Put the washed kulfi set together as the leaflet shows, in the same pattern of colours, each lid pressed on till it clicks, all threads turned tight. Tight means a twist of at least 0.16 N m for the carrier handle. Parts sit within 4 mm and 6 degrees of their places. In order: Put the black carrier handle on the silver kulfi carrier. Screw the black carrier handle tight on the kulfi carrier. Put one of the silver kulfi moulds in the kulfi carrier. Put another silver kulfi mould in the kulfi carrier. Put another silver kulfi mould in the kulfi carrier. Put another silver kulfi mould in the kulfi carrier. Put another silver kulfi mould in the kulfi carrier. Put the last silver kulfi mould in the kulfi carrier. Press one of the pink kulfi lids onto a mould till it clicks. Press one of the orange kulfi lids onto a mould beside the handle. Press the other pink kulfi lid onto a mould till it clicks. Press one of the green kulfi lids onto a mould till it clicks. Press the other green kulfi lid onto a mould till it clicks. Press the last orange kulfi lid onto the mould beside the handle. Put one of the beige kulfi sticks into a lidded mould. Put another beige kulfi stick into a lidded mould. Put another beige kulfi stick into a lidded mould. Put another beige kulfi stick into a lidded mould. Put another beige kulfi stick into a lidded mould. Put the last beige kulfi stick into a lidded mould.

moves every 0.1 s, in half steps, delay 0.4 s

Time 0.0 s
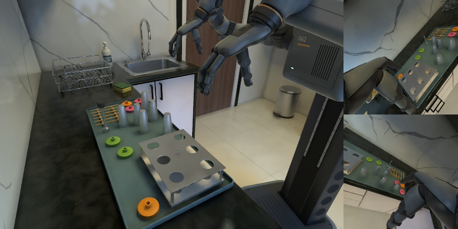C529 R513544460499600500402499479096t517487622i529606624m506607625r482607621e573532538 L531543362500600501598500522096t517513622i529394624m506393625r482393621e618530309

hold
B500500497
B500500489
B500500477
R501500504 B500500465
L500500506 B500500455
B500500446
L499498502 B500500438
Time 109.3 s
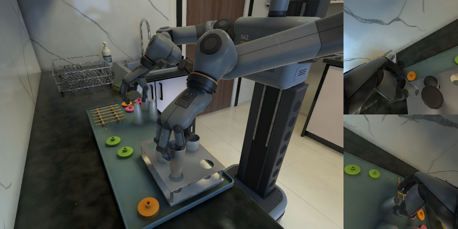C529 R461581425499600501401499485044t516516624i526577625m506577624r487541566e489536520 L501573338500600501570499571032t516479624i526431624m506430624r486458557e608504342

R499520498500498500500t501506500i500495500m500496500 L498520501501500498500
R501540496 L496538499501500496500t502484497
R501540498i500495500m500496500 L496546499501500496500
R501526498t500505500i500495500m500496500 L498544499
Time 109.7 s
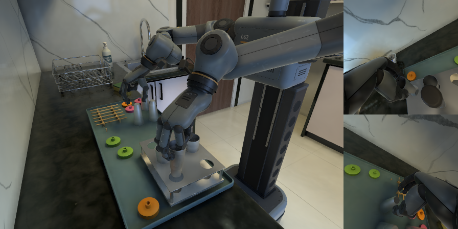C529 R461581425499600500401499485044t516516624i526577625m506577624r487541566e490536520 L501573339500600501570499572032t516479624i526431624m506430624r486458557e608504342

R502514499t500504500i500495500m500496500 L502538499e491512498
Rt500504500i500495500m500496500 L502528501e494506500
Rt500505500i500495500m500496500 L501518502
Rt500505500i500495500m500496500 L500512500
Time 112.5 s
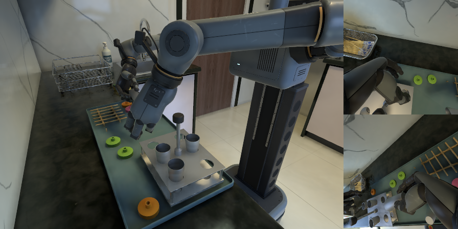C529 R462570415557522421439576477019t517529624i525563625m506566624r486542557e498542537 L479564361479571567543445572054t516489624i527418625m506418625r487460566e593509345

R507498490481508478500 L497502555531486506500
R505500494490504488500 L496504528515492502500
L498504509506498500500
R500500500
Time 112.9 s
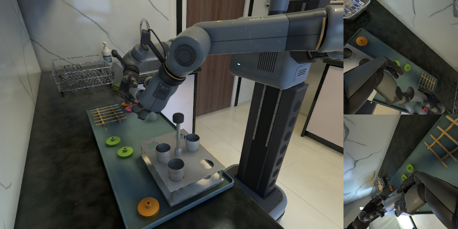C529 R463566411549484414459583461019t517529624i525563625m506566624r486543556e501552537 L477559382458534584533420549054t516489624i527418625m506418625r487460566e596511343

L502500499
hold
hold
R502500499
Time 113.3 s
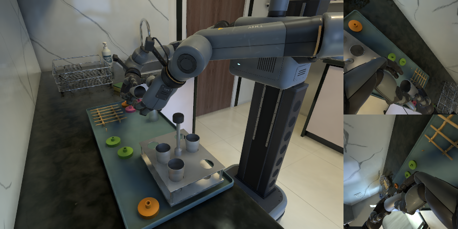C529 R463566410546475415464583457019t517529624i525563625m506566624r486543556e502556537 L476559387453524585532415542054t516489624i527418625m506418625r487460566e597513343

hold
R502498499
hold
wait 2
L492506517498500499500t500496500i500505500m500505500
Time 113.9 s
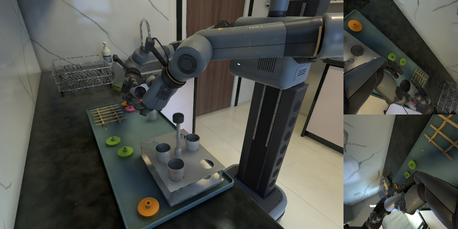C529 R464566410546475415464583457019t517529624i525563625m506566624r486543556e502556537 L476559387453524585532415542054t516489624i527418625m506418625r487460566e597514343

L484510532
L482510532498500499500i500505500m500505500
L488508522t500496500i500505500m500505500e482490509
L494504514t500496500i500505500m500505500
R502500499 Lt500496500i500505500m500505500
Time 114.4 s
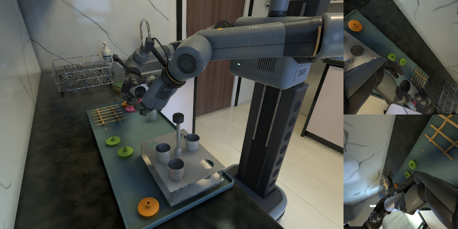C529 R464566410546475415464583457019t517529624i525563625m506566624r486543556e502556537 L476560388453525585532415543053t516489624i527419625m506419625r487460566e596513343

Lt500495500i500505500m500505500
Lt500495500i500505500m500505500
Lt500499500i500505500m500500499
Lt501495499i500502500m500502499
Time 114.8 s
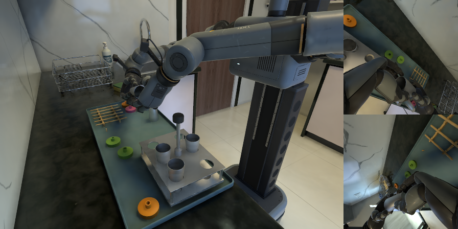C529 R464566410546475415464583457019t517529624i525563625m506566624r486543556e502556537 L473561394454526585532416543041t517484624i526426625m506426625r487460566e592512345

Lt501489498i500504499m500505498r500500498
Lt501484496i500506498m500507498r500500497
Rt502512497i499494498m500494498 Lt501488498i500505499
R501500502t501504499i500498499m500498499 Lt501487498i499507499r500500497
R499500502t500499500i500501500m500501500 Lm500508498r500500497
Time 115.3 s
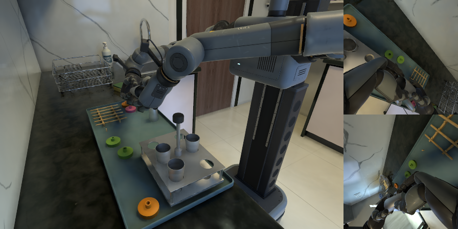C529 R464566410546475415464583457019t517529624i525563625m506566624r486543556e502556537 L473561394454526585532416543036t516482624i526430625m506429624r487460566e592512345

Ri500501500
Rt500498500i500502500m500502500 Lr500500497
Rt500498500i500502500m500503500 Lt501486497
R499502504t500494500i501506500m500506500r500499502 L503498495i499507498r500499497
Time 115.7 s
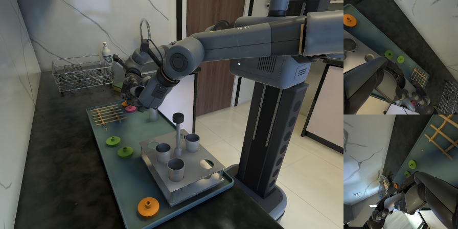C529 R464566410546475415464583457020t517529624i525564625m506566624r486543556e502556537 L473561394454526585532416543034t517480624i526430625m506429624r487460563e592512345

R490506522503500503500t500490500i501511500m500510500r500499505 L516492483495500497500t501485497
R482508539509498510500m500507500r500497507 L533486470488500495500r500499498
R489506543526492526500r500498507 L560478464472502489500m500508498r500499499
R502502537543488542500r500499505 L584472467460506483500t501484497r500499499
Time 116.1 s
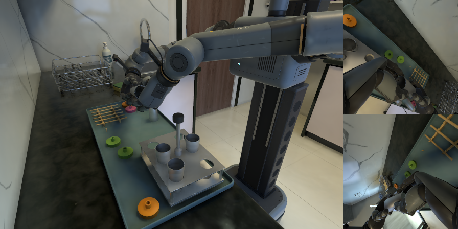C529 R464566410546475415464583457025t517526624i525566625m506568624r486543556e502556537 L473561394454526585532416544033t516480624i526430625m506429624r487460560e592512345

R516498533552486550500r500500503 L594470467452506478500t502483497i499508498m500509498r500499499
R523500529557484552500r500500502 L595474462452506476500r500499499
R526504526557484552500 L591480455452508476500e550454508
R528506523555486553500 L584486446450508477500
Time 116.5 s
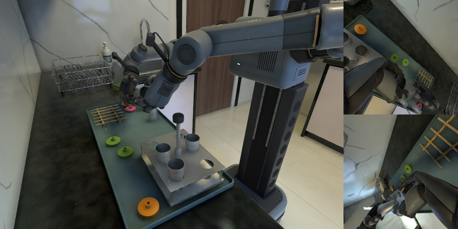C529 R461568417550488414458583464043t517517624i526576625m506577625r487540563e503552541 L480559388455537581528420552033t516480624i526430625m506429624r487459557e598508344

R529506521555486553500 L577494436450506477500
R533508520554484551500 L569502428449506475500
R535512515556484550500 L558514421449506475500
R535516513557486552500 L546530420452506476500e505496503
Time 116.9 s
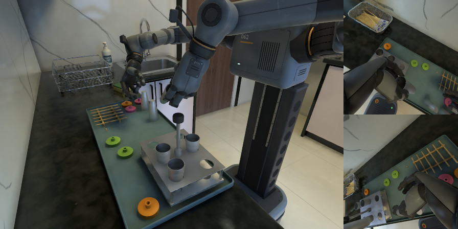C529 R465570424553542426430571490044t517516624i526577625m506577625r487540566e501535543 L501555379467570564520439577033t517480624i526431625m506430625r486457556e610497344

R532520511554486551500 L530554431452506476500e484502501
R529524508551486548500 L518568447454506478500e464510498
R520526505540488536500 L509566473466504485500e462516497
R513526501528492525500 L502552493479504492500e468512499
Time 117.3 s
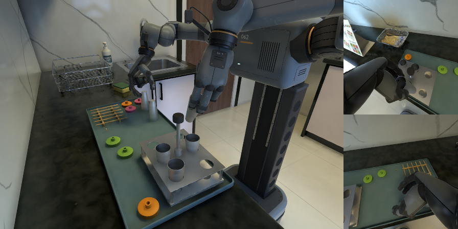C529 R471573430534584458408539505044t517516624i526577625m506577625r487540567e497530538 L516556362483593534516469594033t517480624i526431625m506430625r486457556e617494345

R508518500514496513500 L500530500
R504506499505498503500 L501510502
hold
Lt500483496
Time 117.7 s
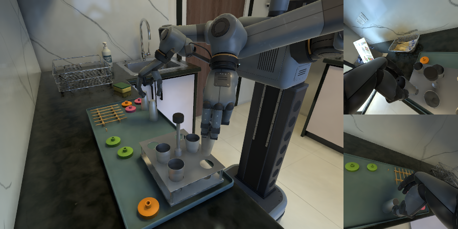C529 R476578433504600494400504504044t517516624i526577625m506577625r487540567e491534526 L522568350498600504517496598033t517480624i526431625m506430625r486457556e612495345

R500504500t500503500i500497500m500497500 L500502500
R499522498t500506500i500495500m500495500 L498520499499500496500
R501538498m500495500 L498538499500500494500
R501538498t500505500i500495500m500495500 L498544499
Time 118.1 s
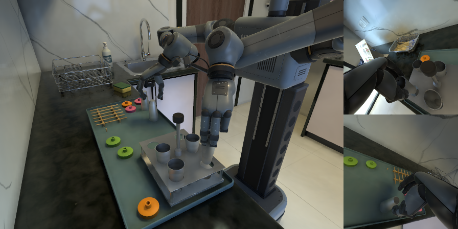C529 R476580433499600501400499502044t517516624i526577625m506577625r487540567e490536523 L522572350499600500518500598033t517480624i526431625m506430625r486457556e609496345

R499528498500498500500t500505500i500495500m500495500 L498540499
Rt500505500i500495500m500495500 L502536499
R502504501t500505500i500495500m500495500 L502528501
Rt500505500i500495500m500495500 L501520502
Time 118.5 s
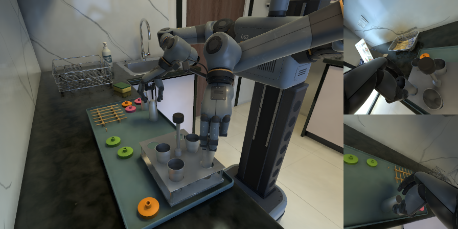C529 R476584433499600501400499502038t517519624i526574625m506574625r487540567e491538523 L522575350501600500518500598033t516480624i526431625m506430625r486457556e607498344

Rt500505500i500495500m500495500 L500512500
Rt500500499i500495500m500500499 L500506500
Rt500504499i500499500m500498499
Rt501511497i500497499m500496498r500500498
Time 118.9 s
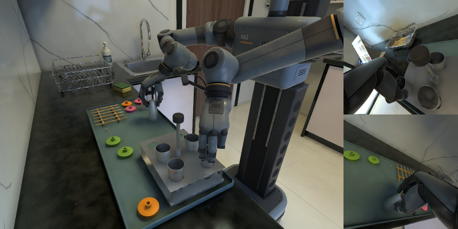C529 R476589433499600501400499502025t517526624i525567625m506567625r487540567e491540523 L521585349502600500518499598033t516480624i526431625m506430625r486457556e605501344

Rt501517496i500495498m500493498r500500497
Rt501513497i500495498m500494498 Lt502483497m500509497
Rr500500497
R500498500r500500497 Lt502487498i500506499m500507498
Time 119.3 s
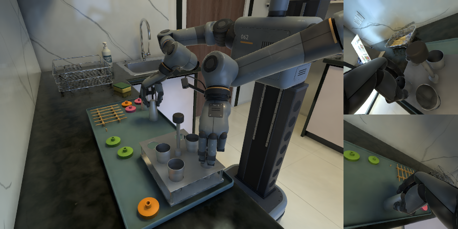C529 R476589433499600501400499502022t517526624i525564625m506565624r487540567e491540523 L521586349502600500518500598033t516480623i526431625m506430625r486457556e604502343

R500486500498502499500 Lt500496499i500502499m500502499
R498474499494502493500t501512497m500493498r500500497 L500498500t499500500i500499500m500499500
R493470498485504484500e506474527 Lt499501500i500499500m500498500
R489470497471508473500t501513497i500495499r500501497 Lt500501500i500498500m500498500
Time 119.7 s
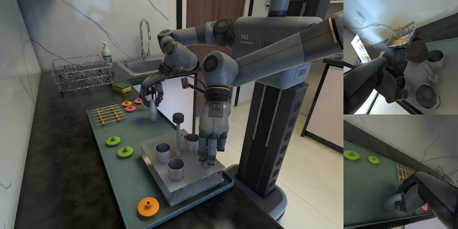C529 R476589433499600501400499502020t517528624i525564624m506565624r487540563e491540523 L521586350502600500518500598033t516480624i526431625m506430625r486457556e604502343

R486472494465510466500t501514496i500494498 Lt500502500i500497500m500498500
R483476490462510463500t501515496m500492497r500501498 L500496500t500505500i501493500m500493500r500501502
R479478485460510464500t501515496i499493498r500501499 L500474500t501508500i501490500m500490500r500501505e506484505
R479478483460510464500m500491497r500501499 L500446500505498503500t501505500m500492500r500503507e521472507
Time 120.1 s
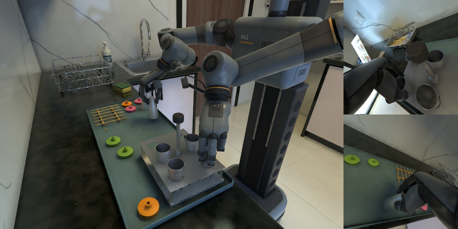C529 R476585433503600497400503503020t517528624i525564624m506565625r487540560e491537525 L521586349502600500518499598036t516482624i526430625m506428625r486457556e604502343

R479480485460510464500r500501499 L497418503524496510500r500502507e547472503
R479482485460512464500 L490402507540494517500r500501505e563476501
R480484483463512465500 L473398516548494522500r500500503e549480503
R480486481462510463500 L458406527550494523500r500500502e524486504
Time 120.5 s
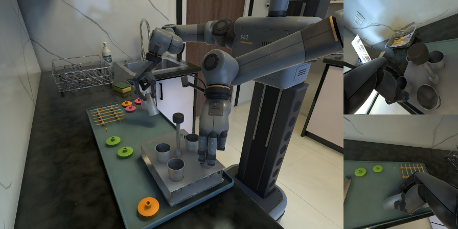C529 R473579429529590467405532505019t517529624i525564624m506565625r487541557e495533535 L521584349502600500518500598047t516486624i526423625m506422625r487458558e605501344

R479488479460510464500 L438424539550494523500e497492503
R479490479460512464500 L426442548550494523500e478500502
R481490478462512463500 L421462558550494523500e465508500
R483490476462510463500 L416480562550494523500e456518498
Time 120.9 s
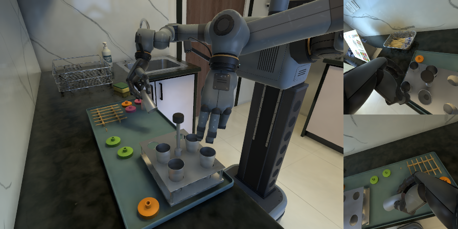C529 R469574425546566441418557499019t517529624i525563624m506565625r486542557e499533540 L518564352490596525516477596054t516489624i527418625m506418625r487460565e615495344

R486490475463510465500 L414500564548492524500e453526497
R490492474463510465500 L415516566550492523500e451534497
R493494475465510466500 L421534564550492523500
R497494476468510470500 L430548560546492522500
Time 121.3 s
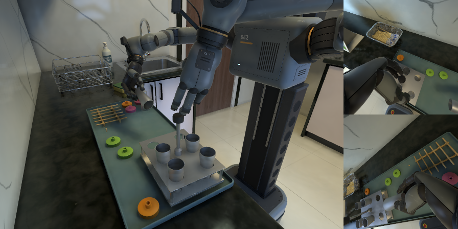C529 R466570419554531422436576485019t517529624i525563624m506565625r486542557e500538541 L502550364473577558518445582054t517489624i527418625m506417625r487460566e612495345

R503494480474508476500 L449550548536494517500
R504498486483506484500 L472544533524496512500
R504500493491502492500 L490526517512498507500
L500512506
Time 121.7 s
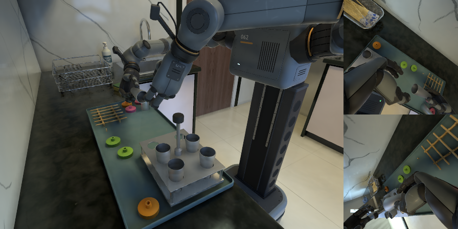C529 R463567413552494415455583467019t517529624i525563624m506565625r486542557e501549539 L484551379459545579525422558054t517489624i527418625m506417625r487460566e601502344

hold
hold
hold
hold
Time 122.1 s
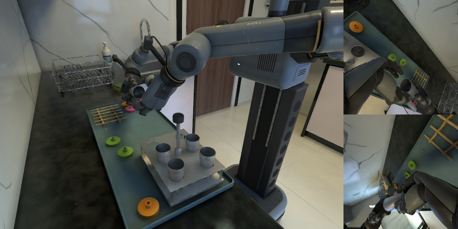C529 R463566410546475415465583457019t517529624i525563624m506565625r486542557e502556537 L476559387453525585532415542054t517489624i527418625m506417625r487460566e596511343

L490504515497504497500t500495500i500505500m500506500
L478506531494508495500
L478508533t500495500i500505500m500506499
L486506525t500496500i500505500m500506499
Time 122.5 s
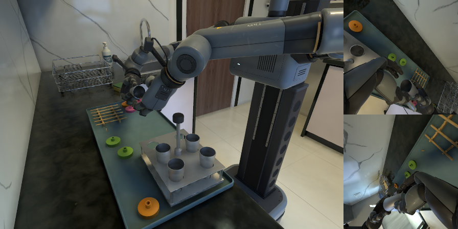C529 R463566410546475415465583457019t517529624i525563624m506565625r486542557e502557537 L476559387453525585532415542054t517489624i527418625m506417625r487460566e596511343

L495504512t500496500i500505500m500506500
L501500502t500496500i500505500
R502498499 L501498498500500500500t500496500i500505500m500505500
Lt500501500i500505500m500501500
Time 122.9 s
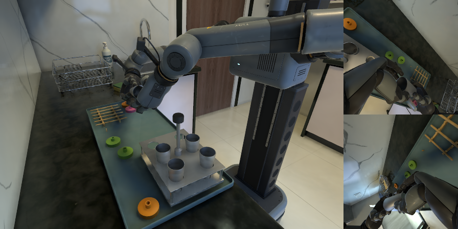C529 R463566410546475415465583457019t517529624i525563624m506565625r486542557e502557537 L472561392457528586531415543044t517484624i526423625m506424625r487460566e591512346

Li500505500
Lt500495499i500501500m500502499
Lt501487498i500502499m500506498r500499498
Lt501485498i500503499r500500497
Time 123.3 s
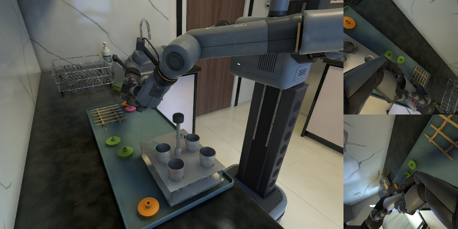C529 R464566410546475415465583457019t517529624i525563624m506565625r486542557e502557537 L472561393457528586531415543036t517481624i526429625m506429625r487460566e590512346

Rt501512497i500495499m500493497 Lt501487498
Rt500504499i500498499m500498499 L500500500i500506499m500507498r500500497
R499500502t500499500i500501500m500501500 Lt501488498r500500497
Rt500499500i500501500m500501500
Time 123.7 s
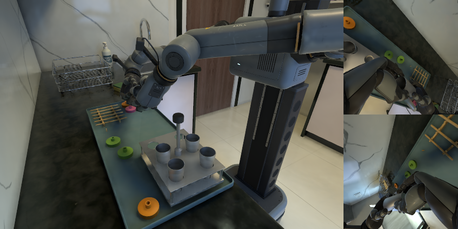C529 R463566410546475415465583457019t517529624i525563624m506565625r486542557e502557537 L472561393457528586531415543034t517480624i526430625m506429625r487460565e590512346

Rt500498500i500502500m500502500 Lt501487498m500508498r500500497
Rt500498500i500503500m500502500
R499500504t500494500i501506500m500505500r500499502 L501498498r500499497
R490506522502500501500t500490500i501511500m500510500r500499505 L507496488496500499500t501486498i500506499
R481510541509498508500m500508500r500498506 L512492478491502496500t501486497r500499498
